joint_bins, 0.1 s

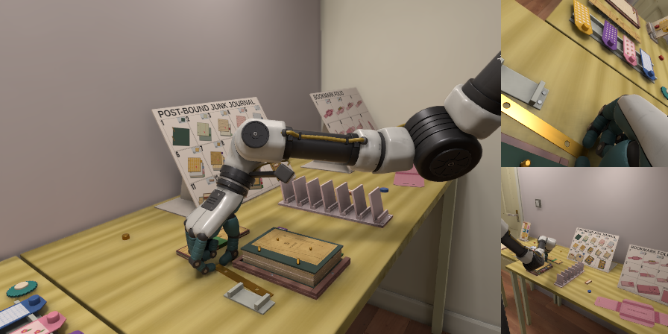R joints 17 31 83 54 -70 -42, 501 -370 776, 1 0 -100, 81 59 0, 3, tips 17 33 107, 18 59 108, 6 43 74, -10 40 66, -21 39 59. Torso joints 351. Base. Camera 481 165 1092, -9 -96 -25, -99 10 -5

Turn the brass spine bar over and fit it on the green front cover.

128 128 128 128 128 128 2 128 129 127 128 127 127 128 128 126 128 128 127 128 128 127 128 128 128 128
